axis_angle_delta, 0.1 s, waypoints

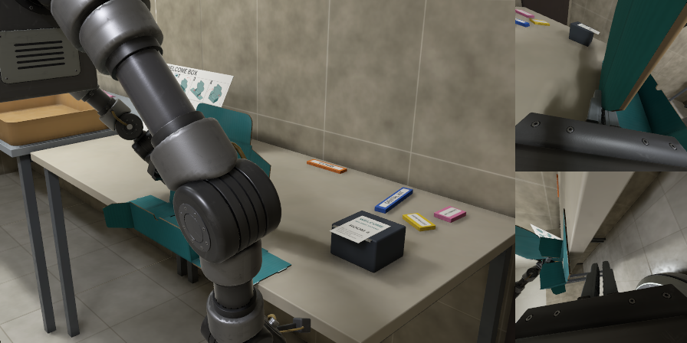R 333 -312 736, 59 69 -41, 1 -51 -86, 7. L 493 101 851, -3 -95 -31, -99 -1 15, 3. Base. Camera -260 -966 1353, 64 69 -34, 73 -68 0

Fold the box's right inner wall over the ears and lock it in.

right position: -0.3 1.7 0.0; rotation: -0.51 0.86 -0.06 0.1; gripper: 3.6
left position: -0.1 0.0 -0.2; rotation: -0.25 0.33 -0.91 0.1; gripper: 0.0
base: 0.0 0.0 0.0
